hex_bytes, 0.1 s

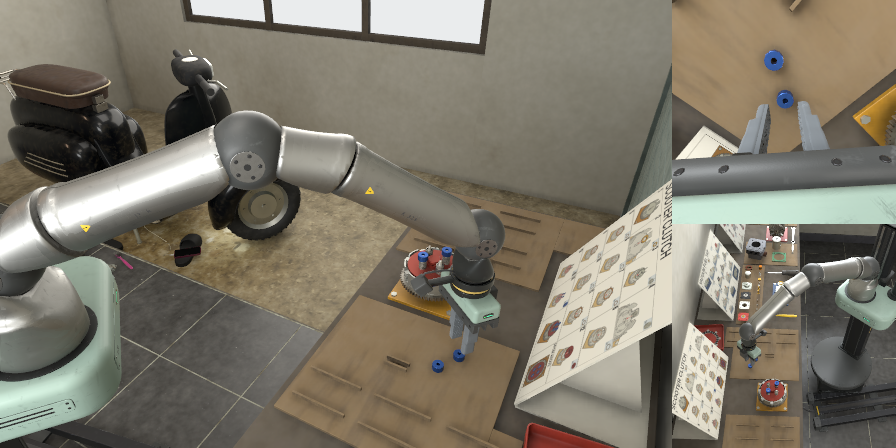R 199 670 628, 0 100 0, -33 0 95, 28. Base. Camera 1506, -2 56 83, 100 3 0

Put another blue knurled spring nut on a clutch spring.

7FF7FD80580C7FA7E7BE7800800800
